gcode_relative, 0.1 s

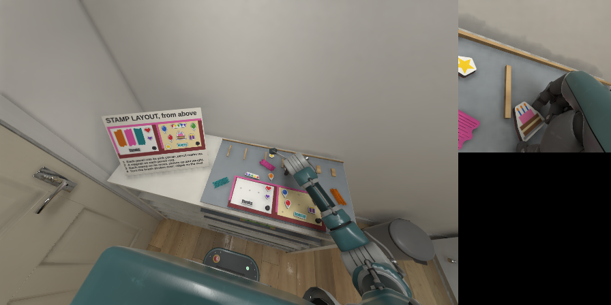R 566 -183 27, 1 0 -100, 90 -44 1, 28, tips 14 17 124, 15 78 126, 6 43 74, -10 40 66, -21 39 60. Base. Head 14 54. Camera 123 14 697, 57 14 -81, 24 -97 0

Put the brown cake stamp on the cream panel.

G91 G1 X0.6 Y-0.4 Z0.9 A0.0 B0.0 C0.0 S12.4
M100 (thumb) 0.2 3.4 0.0
M100 (index) 0.3 -3.2 0.0
M100 (middle) 0.1 -0.2 -2.6
M100 (ring) 0.0 0.0 -2.0
M100 (little) 0.0 0.0 -2.0
